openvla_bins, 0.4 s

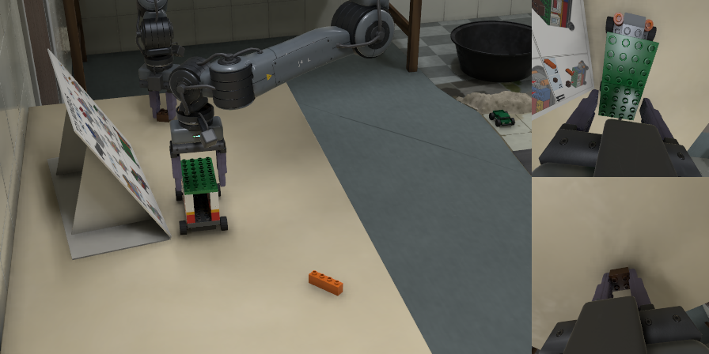R -251 -160 2109, 3 87 50, -97 -10 24, 30. L -126 6 1638, 3 87 49, 99 -10 12, 73. Base. Camera 925, -3 -87 -50

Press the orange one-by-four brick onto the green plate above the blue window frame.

128 118 121 128 128 128 50 128 120 121 128 128 128 211 128 128 128
